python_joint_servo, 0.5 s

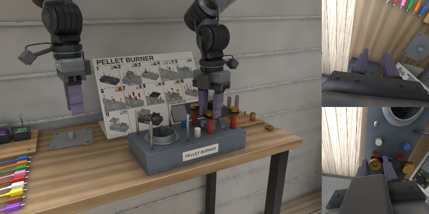R joints 69 18 -122 121 -66 -36 79, 207 -86 130, 0 0 -100, 93 37 0, 37. L joints 81 62 -122 132 -60 -29 70, 258 279 187, 0 0 -100, 99 12 0, 36. Torso joints 664. Base. Camera -367 312 373, 88 -37 -31, -40 -92 -3
right.servo_j([1.210, 0.307, -2.129, 2.106, -1.145, -0.627, 1.381])
right.gripper.move(0.037)
left.servo_j([1.407, 1.090, -2.129, 2.301, -1.055, -0.507, 1.217])
left.gripper.move(0.036)
torso.move(0.664)
base.move(0.000, 0.000, 0.000)

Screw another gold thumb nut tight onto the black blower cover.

right.servo_j([1.329, 0.216, -2.262, 2.121, -1.023, -0.573, 0.262])
left.servo_j([1.409, 1.091, -2.128, 2.303, -1.057, -0.506, 1.219])
